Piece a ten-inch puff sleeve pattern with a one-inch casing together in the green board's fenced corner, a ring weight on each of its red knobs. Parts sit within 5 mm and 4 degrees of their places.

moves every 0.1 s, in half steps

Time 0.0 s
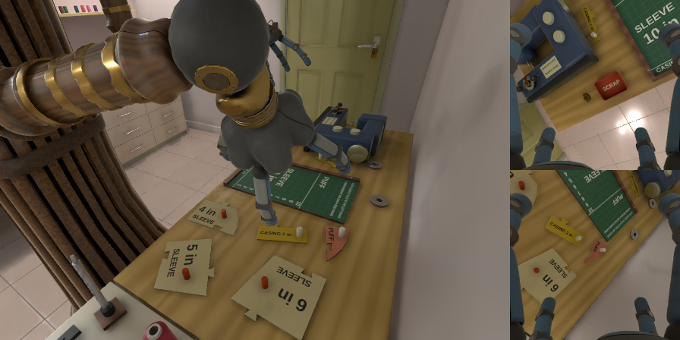C533 R511560349523577560595496469195t500390679i609500679m500609679r391500679e395520334 L518556495542590488468502405196t500610679i610500679m500390679r390500679e393526479

R497498500 L497498500t500499500i499500500m500501500r501500500
R497496500497502497500t500506500i494500500m500494500r506500500 Lt500494500i494500500m500506500r506500500
R497494503493504493500t500512500i489500500m500489500r511500500 L499494501t500488500i488500500m500512500r512500500
R496492504486504489500t500511500i489500500m500489500r511500500 Lt500489500i488500500m500512500r512500500
R494488506480506486500t500508500i489500500m500489500r511500500 Lt500491500i489500500m500511500r511500500
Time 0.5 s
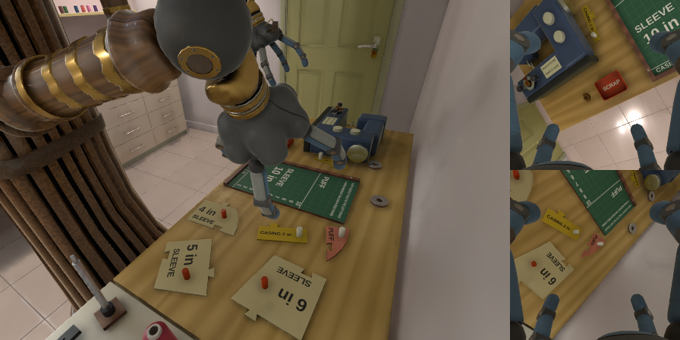C533 R511559349529580553593488467175t500402679i598500679m500598679r402500679e392521337 L519555495542590488468502405175t500597679i597500679m500403679r403500679e393526479

R493488507476510482500t500506500i489500500m500489500r511500500 Lt500494500i489500500m500511500r511500500
R493488507474512478500t500505500i489500500m500489500r511500500 Lt500495500i489500500m500511500r511500500
R494486506474512478500t500506500i489500500m500489500r511500500 L497498500t500495500i489500500m500511500r511500500
R493486504473510476500t500507500i489500500m500489500r511500500 Lt500493500i489500500m500511500r511500500
R493486504473510476500t500508500i489500500m500489500r511500500 Lt500492500i489500500m500511500r511500500
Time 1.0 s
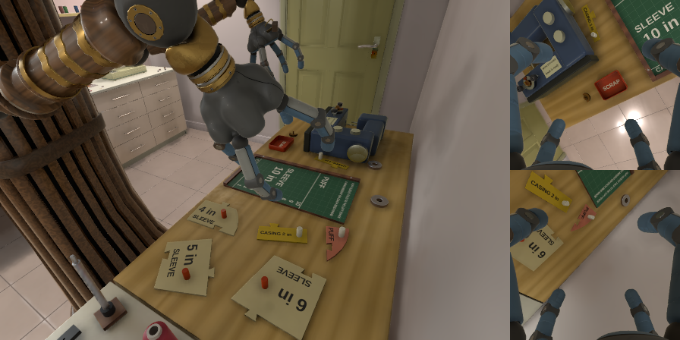C533 R511556349551581529584460464148t500412679i581500679m500581679r419500679e379525355 L518555495542590488468502405148t500587679i580500679m500420679r420500679e393526479

R494482506473512476500t500508500i489500500m500489500r511500500 Lt500491500i488500500m500512500r512500500
R494474506473512476500t500508500i489500500m500489500r511500500 Lt500491500i488500500m500512500r512500500
R494464506473512476500t500509500i489500500m500489500r511500500 Lt500491500i488500500m500512500r512500500
R494464506474512478500t500509500i488500500m500488500r512500500 Lt500491500i488500500m500512500r512500500
R494474503479510479500t500509500i488500500m500488500r512500500 Lt500491500i488500500m500512500r512500500
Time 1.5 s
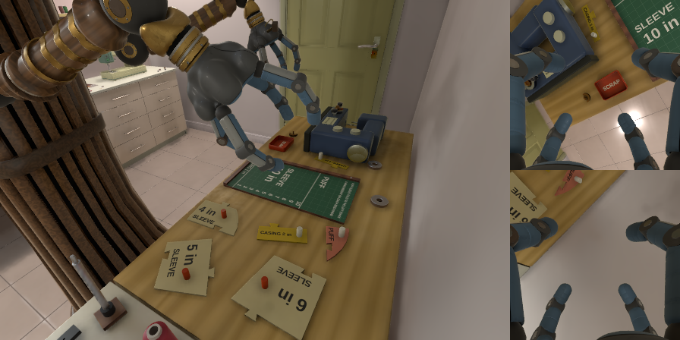C533 R510548350569572503569435469118t500426679i564500679m500564679r436500679e366525373 L518555495542590488468502405116t500573679i562500679m500438679r438500679e393526479

R496484501483508483500t500510500i488500500m500488500r512500500 Lt500490500i488500500m500512500r512500500
R496488501489506489500t500511500i487500500m500487500r513500500 Lt500488500i488500500m500512500r512500500
R497494500493502493500t500512500i487500500m500487500r513500500 Lt500488500i487500500m500513500r513500500
Rt500513500i487500500m500487500r513500500 Lt500488500i487500500m500513500r513500500
Rt500513500i493500500m500493500r507500500 Lt500487500i494500500m500506500r506500500
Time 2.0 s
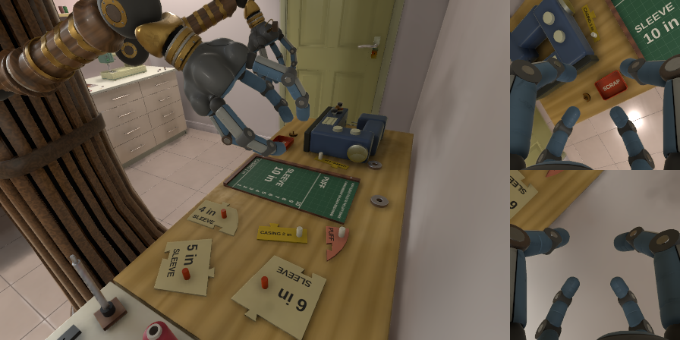C533 R510545350574567496563428473081t500445679i545500679m500545679r455500679e360523380 L519555495542590488468502405079t500555679i544500679m500456679r456500679e393526479

Rt500513499i494500499m500494499r506500499 Lt500487500i494500500m500506500r506500500
Rt500513499i496500499m500496499r504500499 Lt500487500
Rt500503499i493500498m500493498r507500498 Lt500497499i492500498m500508498r508500498
Rt500509497i482500494m500482494r518500494 L497496500t500491496i483500494m500517494r517500494
R496498499t500503500i500500501m500500501r500500501 L496496499t500497499i497500499m500503499r503500499
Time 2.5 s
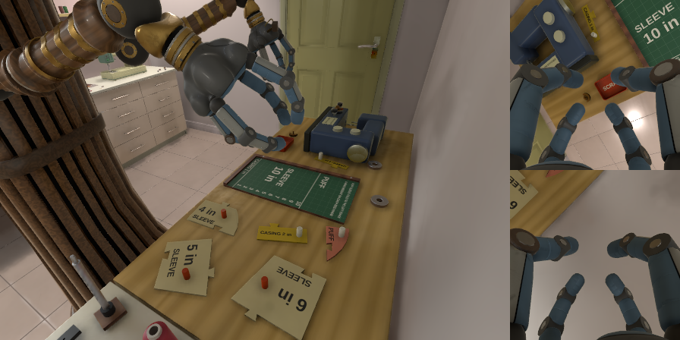C533 R510546350574567496563428472052t500460677i532500676m500532676r468500676e360523380 L518555495542590488468502405051t500539677i531500676m500469676r469500676e393526479

Rt500506499i496500499m500496499r504500499 L496496499t500498501i505500502m500495502r495500502
Rt500511496i489500495m500489495r511500495
Rt500499501i505500501m500505501r495500501
Ri509500503m500509503r491500503
Li501500500m500499500r499500500
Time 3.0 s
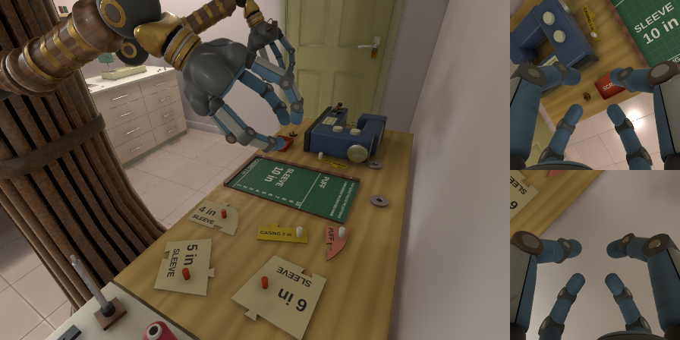C533 R510545350574567496563428472055t500461678i537500678m500537678r463500678e360523380 L518555495542590488468502405059t500540679i539500679m500461679r461500679e393526479

B500503495
B500509487
B500515478
R497498503500502500500 B500520470
B500526462
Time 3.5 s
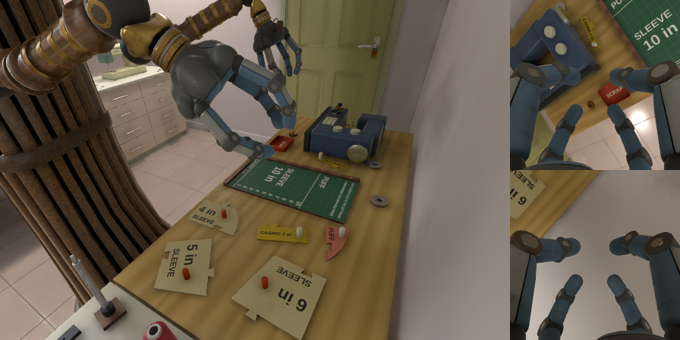C533 R505546345574567489561428467059t500460679i539500679m500539679r461500679e358523386 L525555489541590485461502408060t500540679i539500679m500461679r461500679e398526482

B500531455
B500535448
B500539441
B501543435
B502546431
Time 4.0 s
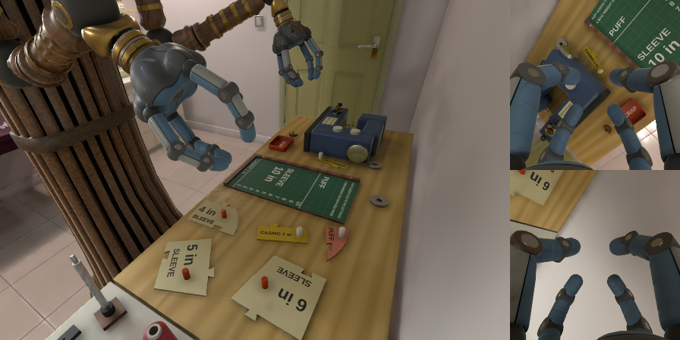C533 R489545335569567473552428454059t500460679i539500679m500539679r461500679e355523407 L540555471537590476441502419060t500540679i539500679m500461679r461500679e414526493

B502548428
B501550424
B502552422
B502553421
B502553420
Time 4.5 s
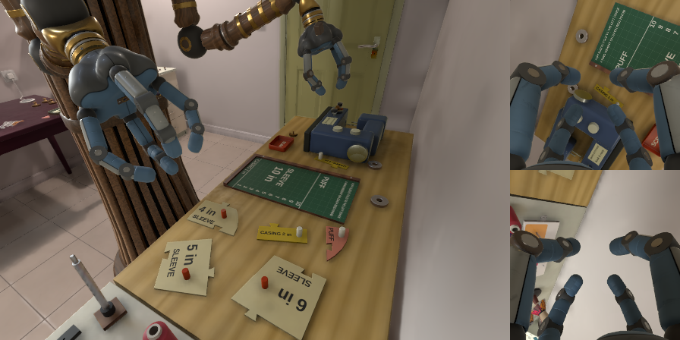C533 R466545328558567454536428441059t500460679i539500679m500539679r461500679e359523436 L555555443527590466420502440060t500540679i539500679m500461679r461500679e441526501

B502553421
B502552423
B501550425
B501547428
B501544433
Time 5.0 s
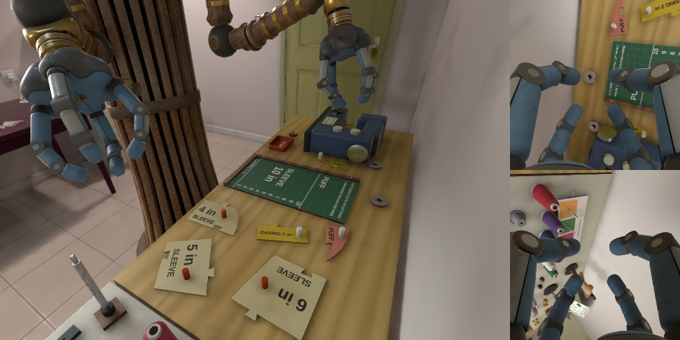C533 R442545328542567439517428433059t500460679i539500679m500539679r461500679e371523462 L561555412516590459406502466060t500540679i539500679m500461679r461500679e468526500

B501541438
B501538443
B501533450
B500528458
B500523465
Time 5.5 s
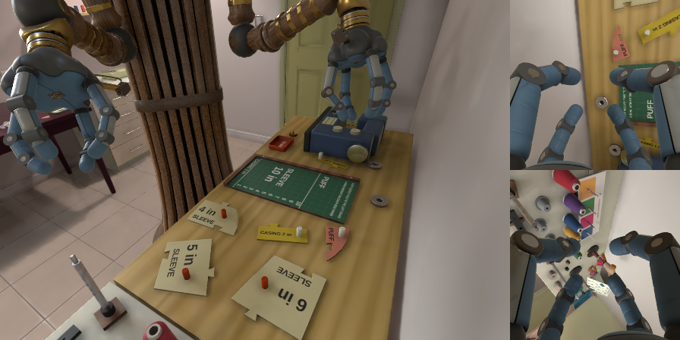C533 R426546332529567432504428431059t500460679i539500679m500539679r461500679e384523478 L559555391508590457401502485060t500540679i539500679m500461679r461500679e487526495

B500518473
B500513481
B499507490
hold
hold
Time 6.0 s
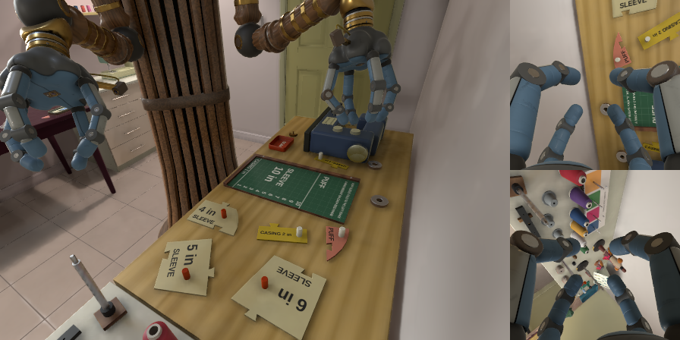C533 R422545334526567430500428431059t500460679i539500679m500539679r461500679e388523483 L558555386506590457401502490060t500540679i539500679m500461679r461500679e492526493

hold
hold
hold
L500510517503498500500t500498500i498500500m500502500r502500500
L497520534506498497500t500492500i492500500m500508500r508500500
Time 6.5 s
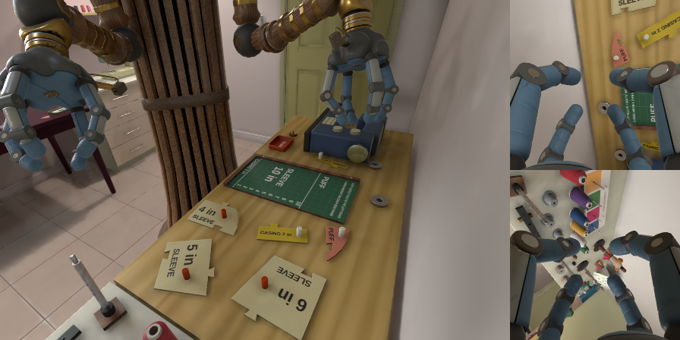C533 R422546333526567430500428431059t500460679i539500679m500539679r461500679e388523483 L558557388507591458401502489058t500539679i539500679m500461679r461500679e491526494

L496532552506496491500t500488500i488500500m500512500r512500500
L495542565504492484500t500488500i487500500m500513500r513500500
L494550575497490477500t500497499i495500498m500505498r505500498
L494556581491490472500t500490495i485500493m500515493r515500493
L492560585487490470500t500496500i496500500m500504500r503500500e436472631
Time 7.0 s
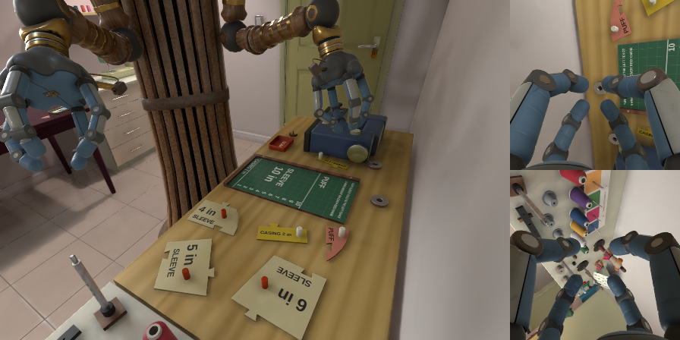C533 R422545334526567430500428431059t500460679i539500679m500539679r461500679e388523483 L558570407527587458404520481025t500523676i521500676m500479676r479500676e477524515

L494558583484490470500t500493498i491500497m500509497r509500497e452460638
L495556585487492473500t500489494i484500491m500516491r517500491e464456622
L496558586491492477500t500502501i502500501m500498501r498500501e474458601
L498560585498492484500t500499500i497500499m500503499r502500499e481466574
L498560582507490490500t500508506i511500507m500489507r489500507e488474552
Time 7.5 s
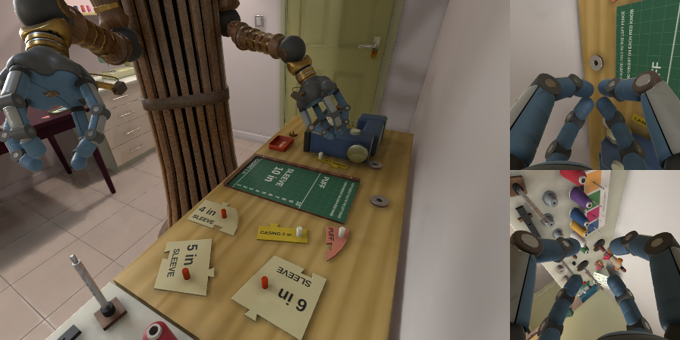C533 R422545334526567430500428431059t500460679i539500679m500539679r461500679e388523482 L558586431547577456412538472015t500519676i515500674m500484674r484500674e468513545

L499560583511490494500t500501500i502500501m500498501r499500501e490480535
L499556581514490497500t500504502i507500504m500493504r493500504e492484526
L501550574523490503500e497496506
L501544565530490510500r496500502e506508486
L502536552531490514500e511518472
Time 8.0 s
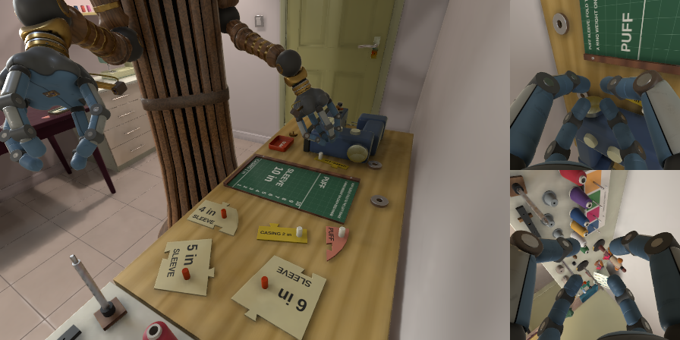C533 R422545334526567430500428431059t500460679i539500679m500539679r461500679e388523482 L559601452548585477413541472026t500523678i523500679m500477679r477500679e467511549

L502532541531490517500e507524456
L503528537533490518500e511526449
L503526534533490518500
L503526534533490518500
L503526534531492520500
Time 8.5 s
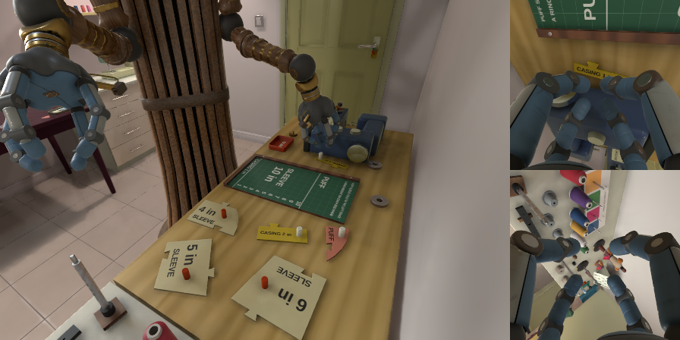C533 R422546333526567430500428431059t500460679i539500679m500539679r461500679e388523482 L559610463534594507409534476027t500523679i523500679m500477679r477500679e471517537

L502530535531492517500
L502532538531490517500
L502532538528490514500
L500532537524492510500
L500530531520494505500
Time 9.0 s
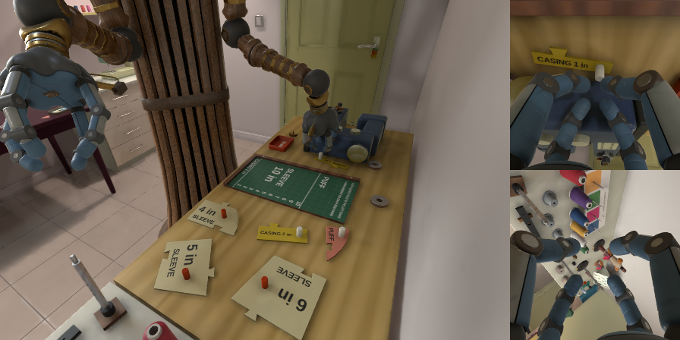C533 R422546334526567430500428431059t500460679i539500679m500539679r461500679e388523483 L559619474521592533407529477027t500523679i523500679m500477679r477500679e478522525

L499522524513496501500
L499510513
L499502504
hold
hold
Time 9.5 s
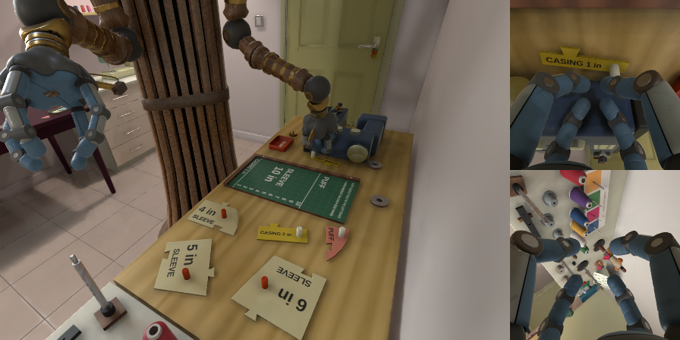C533 R422545334526567430500428431059t500460679i539500679m500539679r461500679e388523483 L559622477520591537407530477027t500523679i523500679m500477679r477500679e479522522

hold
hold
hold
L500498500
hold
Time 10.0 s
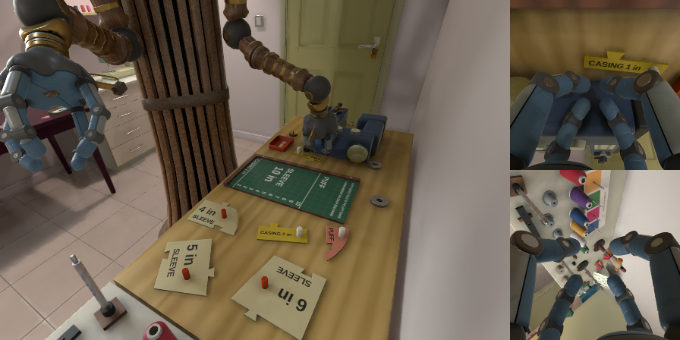C533 R422545334526567430500428431059t500460679i539500679m500539679r461500679e388523483 L560622476520591537407530477027t500523679i523500679m500477679r477500679e479522522

hold
hold
L496494501500506503500t500506500i506500500m500494500r494500500
L494490503500514506500t500507500i508500500m500492500r492500500
L494484506500520506500
L492480509499524507500
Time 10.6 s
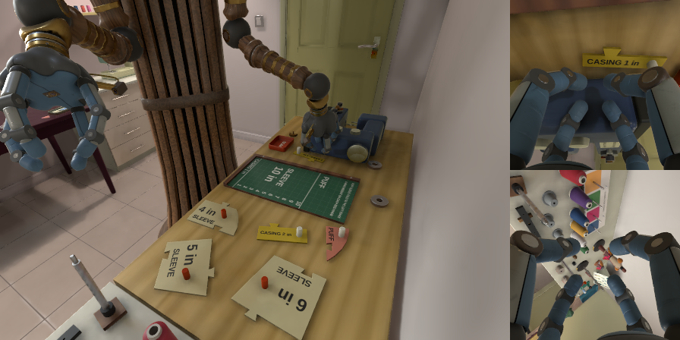C533 R422546334526567430500428431059t500460679i539500679m500539679r461500679e388523483 L559620477521591535405527486039t500530679i529500679m500471679r471500679e478522525

L489476509497530509500
L490474510497534509500
L489474511497536506500
L487474513496536504500
L486476511496534504500
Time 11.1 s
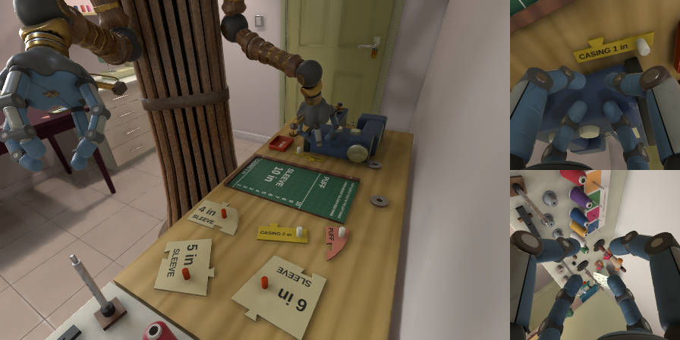C533 R422545334526567430500428431059t500460679i539500679m500539679r461500679e388523483 L556613479524594525404520517041t500530679i531500679m500469679r470500679e476517538

L486476511497534503500
L485478513499536501500e506476557
L482478513500536503500
L482480513503534506500
L482484516506534506500
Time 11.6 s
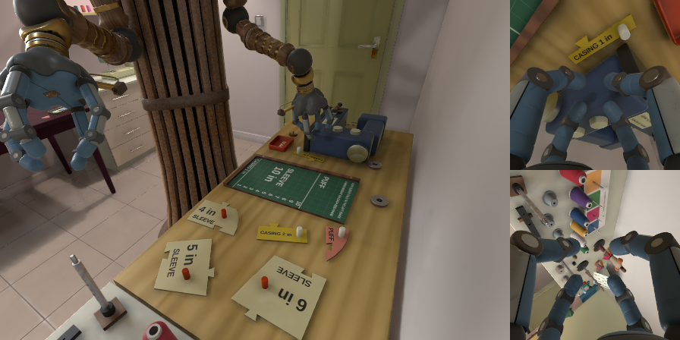C533 R422545334526567430500428431059t500460679i539500679m500539679r461500679e388523482 L552607481528595516414517548041t500530679i531500679m500469679r469500679e476511552

L479488516507534504500
L478492517507534504500
L478498517506534506500
L478504517507534507500
L479510516509534506500
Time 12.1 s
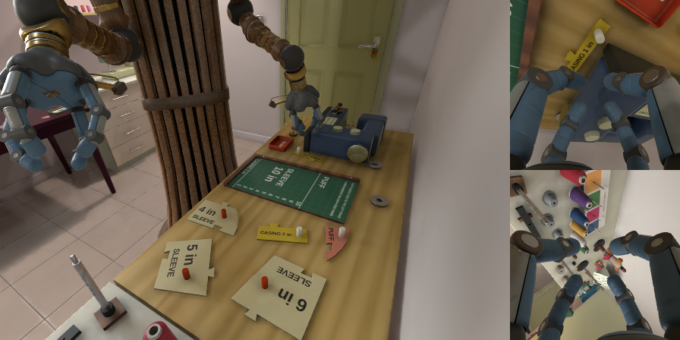C533 R422545334526567430500428431059t500460679i539500679m500539679r461500679e388523482 L547606486528595513435509575042t500530679i531500679m500469679r469500679e481505563

L480514514510532507500
L482518513511532508500
L485520510510532510500e541490512
L487520507509532511500e544490510
L490520507509532511500e542494505
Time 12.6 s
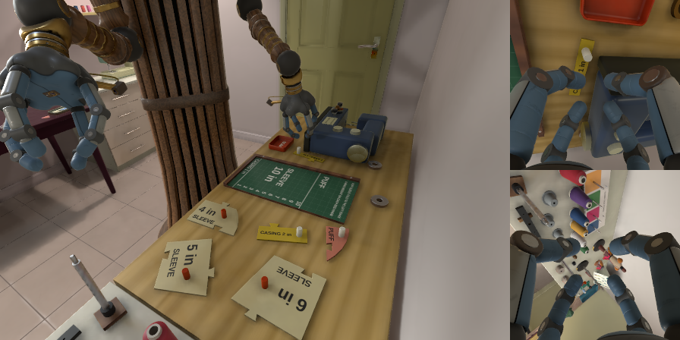C533 R422545334526567430500428431059t500460679i539500679m500539679r461500679e388523482 L542611488524596514462496592042t500530679i531500679m500469679r469500679e491501567

L489522509509532511500
L489524509509532511500
L493524507509532511500
L493524507506532511500
L493522507504528510500r498501501
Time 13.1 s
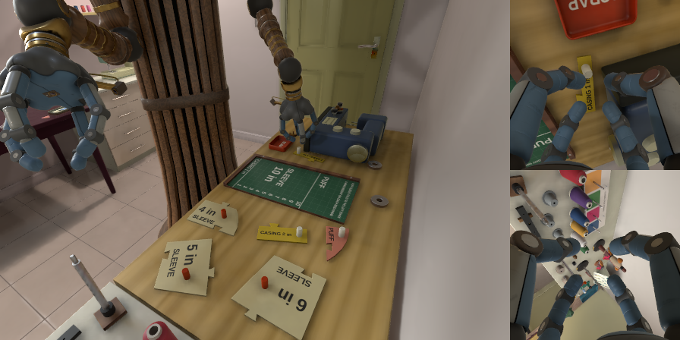C533 R422545334526567430500428431059t500460679i539500679m500539679r461500679e388523482 L540618490519597515494486599042t500530679i531500679m500469679r470499678e502500568

L493520507503524508500
L496514504501518504500
L496508504500512503500
L496502501500506503500
L497500500500502500500
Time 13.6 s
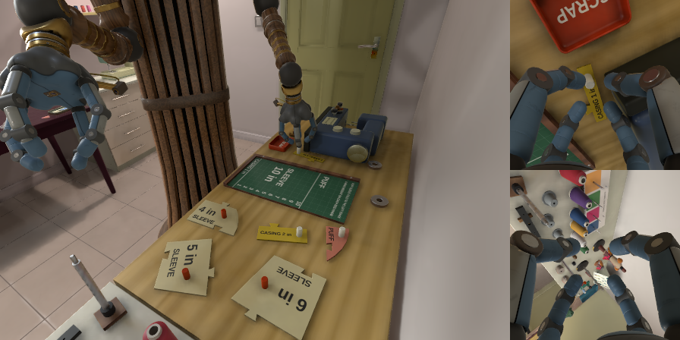C533 R423545334526567430500428431059t500460679i539500679m500539679r461500679e388523482 L539621491517597514510484598042t500530679i531500679m500469679r469500679e508499568

hold
L497498500
hold
hold
L499516501t500496500i495500500m500505500r505500500
L497532500
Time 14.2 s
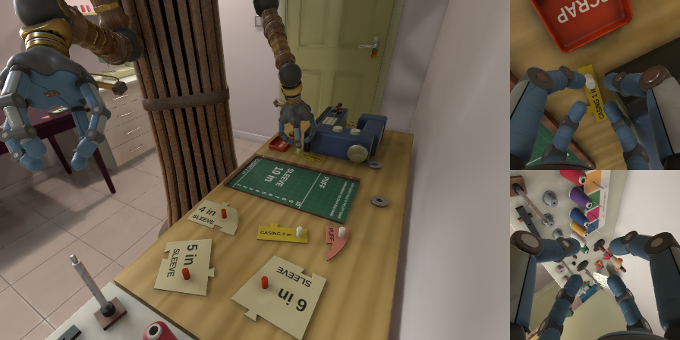C533 R422545334526567430500428431059t500460679i539500679m500539679r461500679e388523482 L539623491517597514510484598040t500530679i530500679m500470679r469500679e508499567

L499536499t500496500i495500500m500505500r506500500
L497534500t500496501i495500500m500506500r506500500
L497524500t500496501i495500500m500505500r506500500
L499512501t500495500i494500500m500506500r506500500
L499504501t500494500i494500500m500506500r506500500
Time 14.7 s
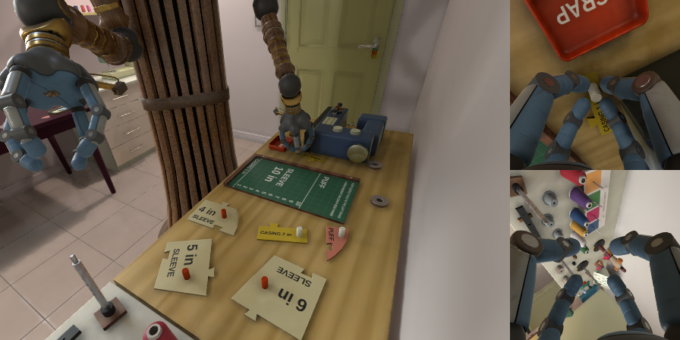C533 R422545334526567430500428431059t500460679i539500679m500539679r461500679e388523482 L539631491517597514510484598025t500522679i522500679m500478679r478500679e507502563

Lt500494500i494500500m500506500r506500500
Lt500494499i494500499m500506499r506500499
Lt500494499i494500499m500506499r507500499
Lt500498499i498500499m500502499r502500499
Lt500491495i486500492m500514492r514500492
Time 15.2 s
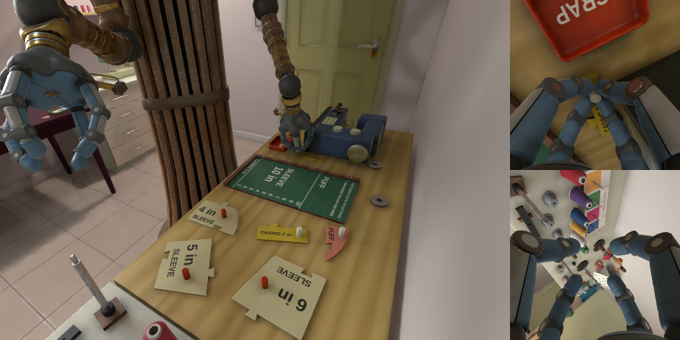C533 R422545334526567430500428431059t500460679i539500679m500539679r461500679e388523482 L539631491517597514510484598013t500516680i517500680m500484680r484500680e507502563

Lt500482489i474500483m500526483r527500482
Lt500477484i466500475m500534475r534500475
Li467500476
hold
Lt500479486
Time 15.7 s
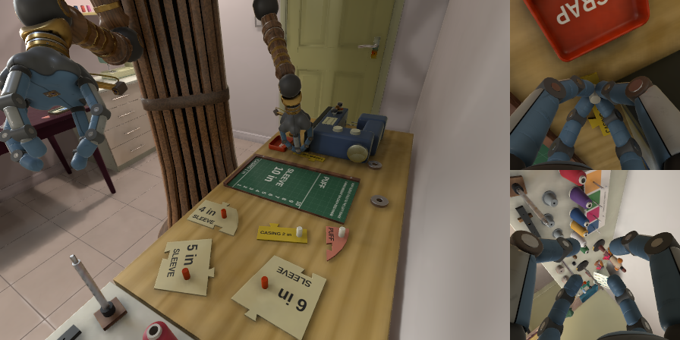C533 R422545334526567430500428431059t500460679i539500679m500539679r461500679e388523482 L539631491517597514510484598009t500514678i515500678m500485678r486500678e507502563

L499488501
L497476500
L499460496500492500500
L498448487499482501500e493496507
L498446467499472501500
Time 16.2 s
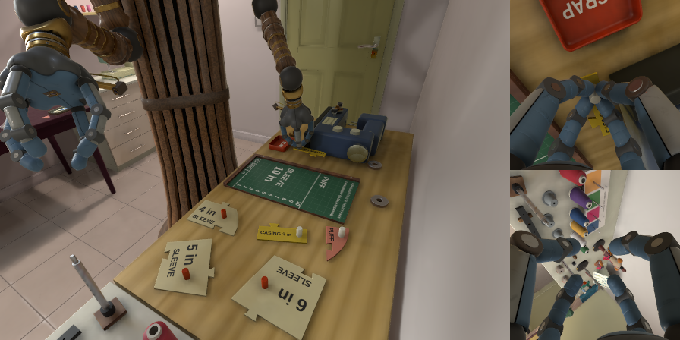C533 R422545334526567430500428431059t500460679i539500679m500539679r461500679e388523482 L539623489516598514503485599009t500514678i515500678m500485678r486500678e506501565

L500448446500466500500
L499462429500466500500
L498478419499466501500
L499488415499464501500
L499496415499464501500
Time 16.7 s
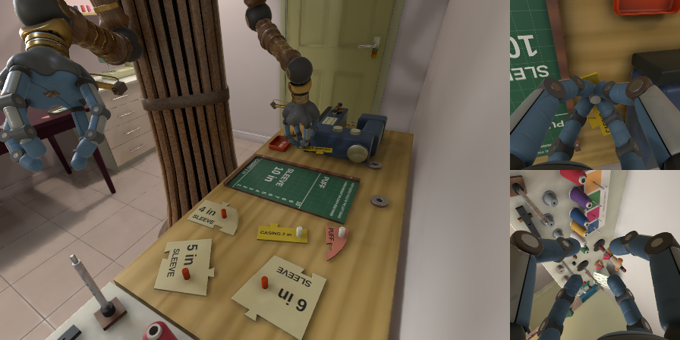C533 R422545334526567430500428431059t500460679i539500679m500539679r461500679e388523482 L539614470509598517471486595009t500514678i515500678m500485678r486500678e499512550

L498498417499464501500
L495498417497466500500
L488498418497466500500
L478498422499464499500
L461498431499466499500
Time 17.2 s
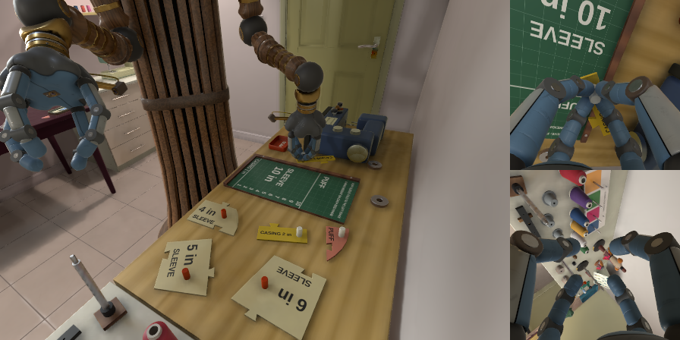C533 R422545334526567430500428431059t500460679i539500679m500539679r461500679e388523483 L537614446502598518440487579009t500514678i515500678m500485678r486500678e494522527

L444498445499466499500
L429498469500464500500e496502487
L419498494500464500500
L418498512499466501500
L418498526499466501500
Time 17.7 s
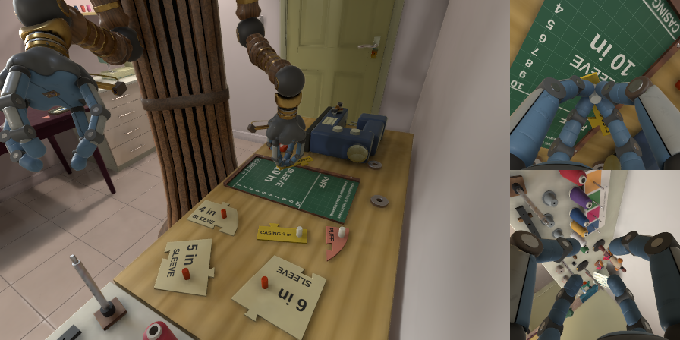C533 R422545334526567430500428431059t500460679i539500679m500539679r461500679e388523483 L517614439497598517417488554009t500514678i515500678m500485678r486500678e491522525

L421498532499464501500
L423500536500464500500
L423502539500466500500
L423504536499466501500
L425510536500464503500
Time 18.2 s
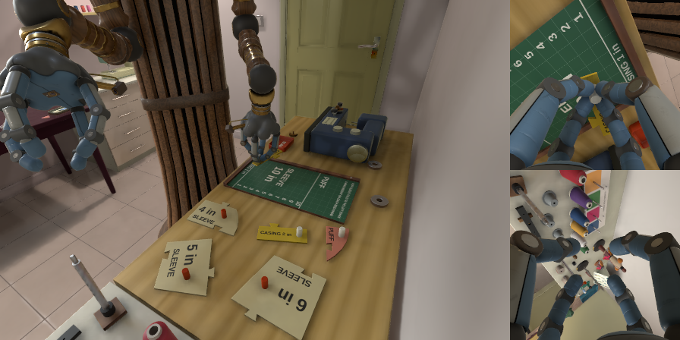C533 R422545334526567430500428431059t500460679i539500679m500539679r461500679e388523483 L495615448492599515403488523009t500514678i515500678m500485678r486500678e486518537

L430520535500464503500
L445530527499470501500
L466536517499478501500
L485532510500486500500
L496524504500492500500
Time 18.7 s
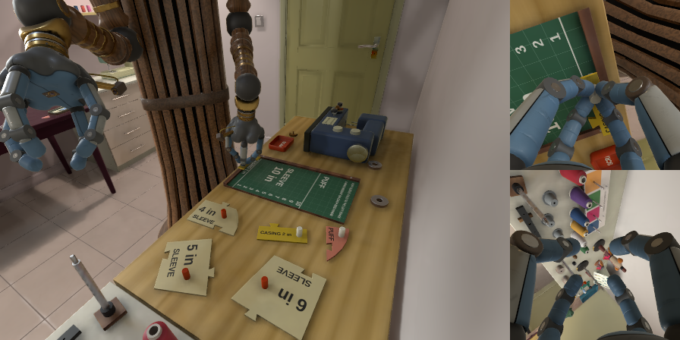C533 R422545334526567430500428431059t500460679i539500679m500539679r461500679e388523482 L482623454488599512401488498009t500514678i515500678m500485678r486500678e480516542

L500512503
hold
hold
hold
L500500500
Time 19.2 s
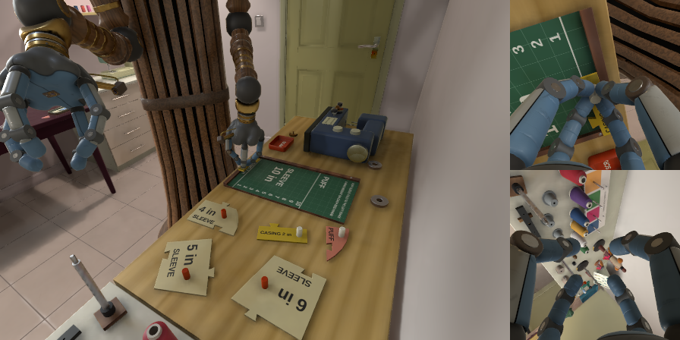C533 R422545334526567430500428431059t500460679i539500679m500539679r461500679e388523483 L482625454487598512401488497009t500514678i515500678m500485678r486500678e480516542

L500502500500502500500
L499506499500504497500
L499510501499504496500t500480487i468499476m500534475r532500477
L500514503
L500514506497502500500
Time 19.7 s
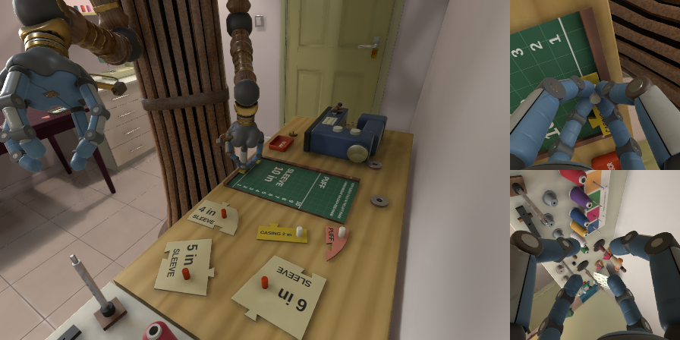C533 R422546333526567430500428431059t500460679i539500679m500539679r461500679e388523482 L483627454489599512401489499009t500514678i515500678m500485678r486500678e480517541

L499512504
L499508507
L497504509e507498507
L497502509
hold
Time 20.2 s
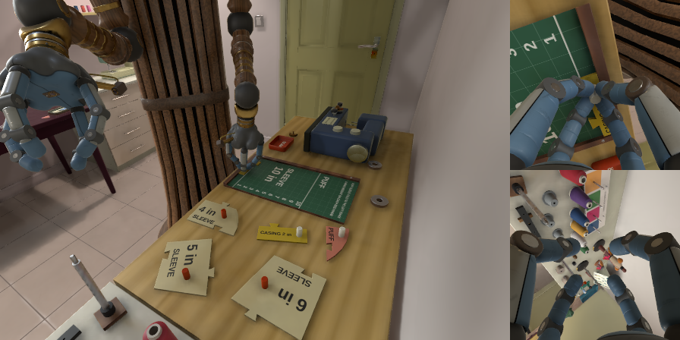C533 R422546334526567430500428431059t500460679i539500679m500539679r461500679e388523482 L483629455489599511401489500009t500514678i515500678m500485678r486500678e481516542

L496500504
L497502503
L497502503
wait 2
Lt500490494i483500490m500518489r517500490
Lt500499500i499500500m500501500r501500500
Lt500501500i501500500m500499500r499500500
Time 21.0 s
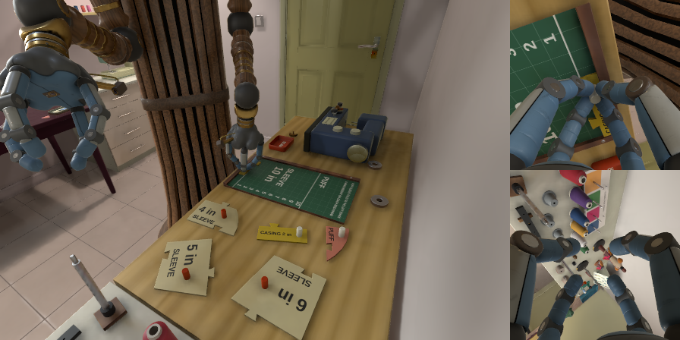C533 R422545334526567430500428431059t500460679i539500679m500539679r461500679e388523483 L483629455490599511401490500011t500515678i516500679m500484679r485500679e481516542

Lt500501500i501500500m500499500r499500500
Lt500502499i501500499m500499499r498500499
Lt500503499i502500499m500498499r498500499
Lt500505500i505500499m500495499r494500500
Lt500504501i505501500m500494500
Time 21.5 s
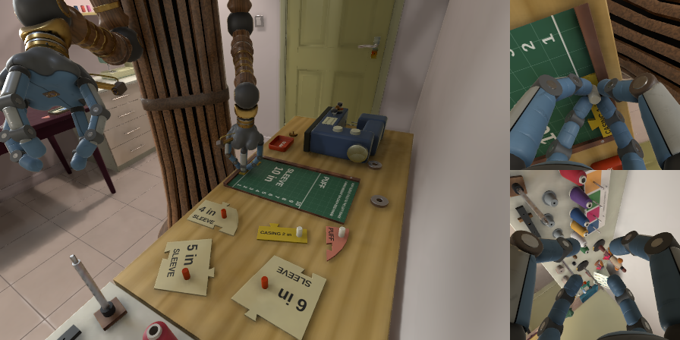C533 R422546334526567430500428431059t500460679i539500679m500539679r461500679e388523482 L482630456489599511401489500019t500519678i519499678m500481678r482500678e481516542

Lm500496501
Lt500501501i501500501m500499501
hold
Lt500501500
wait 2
L501488501t500505500i505500500m500495500r495500500
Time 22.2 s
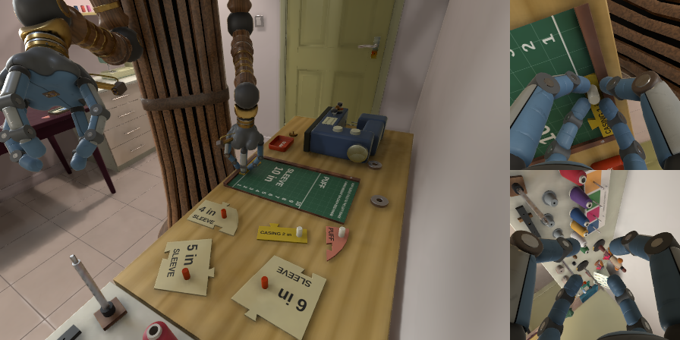C533 R422546334526567430500428431059t500460679i539500679m500539679r461500679e388523482 L482629456489599511401489500026t500523679i522500679m500477679r478500679e481516542

L501476501t500508500i509500500m500492500r492500500
L500460503499500499500i508500500
L500444497493504499500t500504500
L504440473483508497500
L507448448474510495500m500499500
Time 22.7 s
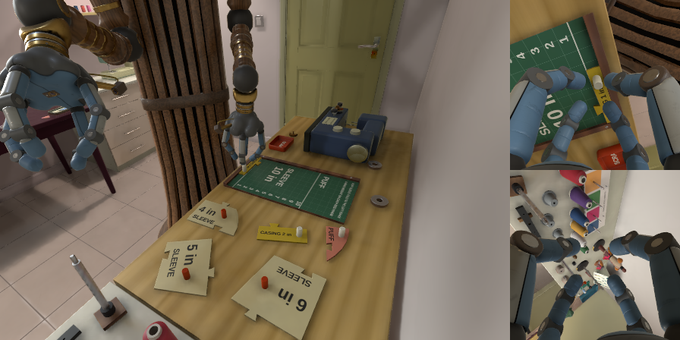C533 R422545334526567430500428431059t500460679i539500679m500539679r461500679e388523483 L483616451491600502400491505041t500530679i531500679m500470679r470500679e481514547

L509470428469512495500
L512492419466512495500
L512500416465512493500e515506493
L512500414466512492500e517508489
L513500409467510490500e513512476
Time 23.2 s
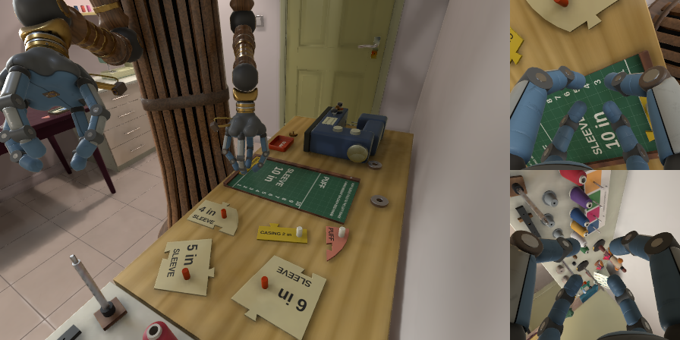C533 R422546334526567430500428431059t500460679i539500679m500539679r461500679e388523482 L487614426496596472402501517042t500530679i531500679m500469679r470500679e484515546

L515500405470512490500
L515500402477512489500
L515500399484512490500
L513500398487512490500
L515498399490512490500
